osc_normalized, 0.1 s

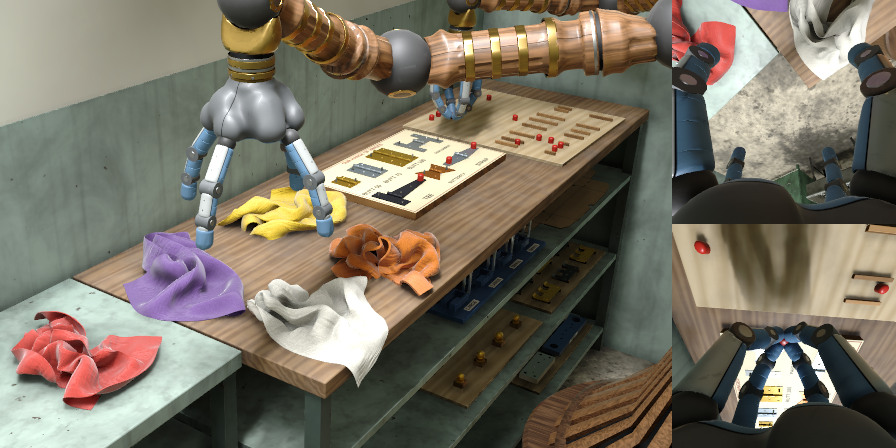R 650 -262 80, 0 0 -100, -69 73 0, 7, tips 0 -13 178, 13 0 178, 0 14 178, -14 0 177. L 520 799 259, 0 0 -100, 0 -100 0, 195, tips 0 110 179, 110 0 179, 0 -110 179, -110 0 179. Base. Camera -95 1694 746, 43 -79 -43, -87 -49 2

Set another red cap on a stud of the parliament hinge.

[0.030, 0.119, -0.039, 0.000, 0.000, 0.000, 1.00, 0.000, 0.000, 0.000, 0.000, 0.000, 0.000, 0.000, 0.000, 0.000, 0.000, 0.000, 0.000, 0.000, 0.002, -0.001, 0.000, 0.000, 0.000, -1.00, 0.000, 0.000, 0.000, 0.000, 0.000, 0.000, 0.000, 0.000, 0.000, 0.000, 0.000, 0.000, 0.000, 0.000, 0.000]
